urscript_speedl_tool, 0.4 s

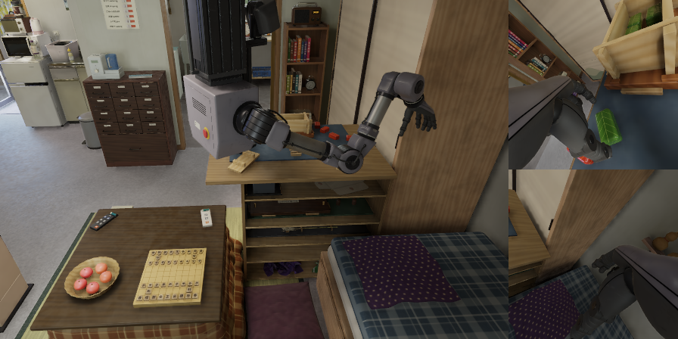R 594 523 1129, 0 100 0, 85 0 52, 96, tips 15 -12 123, 26 105 124, 5 106 125, -16 106 122, -40 102 103. L -28 847 1966, 0 100 0, -70 0 -71, 51, tips 15 -1 124, 25 -92 125, 5 -44 74, -11 -40 66, -27 -38 60. Base. Camera 914, 0 52 85, 100 1 0

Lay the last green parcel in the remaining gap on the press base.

speedl(in_tool([0.000, 0.000, 0.000, 0.00, 0.00, 0.00]), a=5) # right
rq_move(0) # right
set_thumb([0.000, 0.000, 0.000]) # right
set_index([0.000, 0.000, 0.000]) # right
set_middle([0.000, 0.000, 0.000]) # right
set_ring([0.000, 0.000, 0.000]) # right
set_little([0.000, 0.000, 0.000]) # right
speedl(in_tool([0.001, -0.001, 0.061, 0.00, 0.00, 0.00]), a=5) # left
rq_move(143) # left
set_thumb([0.000, -0.013, 0.000]) # left
set_index([-0.003, 0.017, 0.000]) # left
set_middle([0.000, 0.000, 0.000]) # left
set_ring([0.000, 0.000, 0.000]) # left
set_little([0.000, 0.000, 0.000]) # left
set_base([0.000, 0.000, 0.000])
